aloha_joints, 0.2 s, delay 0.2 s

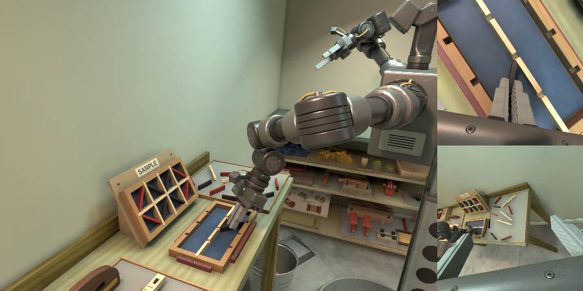R joints 127 43 -59 143 -74 11 14, 391 -110 451, 56 60 -58, 42 -80 -42, 110. L joints 106 78 -128 121 -72 -36 6, 398 568 25, 27 38 -88, 81 -58 0, 6. Torso joints 725. Camera 32 1214 509, 52 -79 -32, -83 -55 2
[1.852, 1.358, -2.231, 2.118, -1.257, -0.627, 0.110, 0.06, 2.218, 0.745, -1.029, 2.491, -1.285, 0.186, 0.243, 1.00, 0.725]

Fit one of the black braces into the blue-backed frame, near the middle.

[1.854, 1.353, -2.229, 2.115, -1.267, -0.614, 0.114, 0.20, 2.219, 0.746, -1.028, 2.490, -1.285, 0.187, 0.243, 1.00, 0.725]
